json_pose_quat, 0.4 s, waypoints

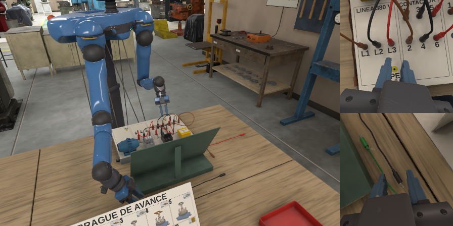R 591 -534 49, 47 33 -82, 58 -82 0, 40. L 336 48 95, 38 -30 -87, -77 -63 -12, 21. Base. Camera 1036 -966 846, -47 72 -51, 85 53 -2
{"right": {"position": [0.591, -0.534, 0.049], "rotation": [0.089, -0.909, -0.288, -0.286], "gripper": 0.040}, "left": {"position": [0.336, 0.048, 0.095], "rotation": [0.053, 0.868, -0.428, 0.246], "gripper": 0.021}, "base": [0.000, 0.000, 0.000]}

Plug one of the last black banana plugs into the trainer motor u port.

{"right": {"position": [0.599, -0.529, 0.027], "rotation": [0.094, -0.909, -0.287, -0.286], "gripper": 0.028}}
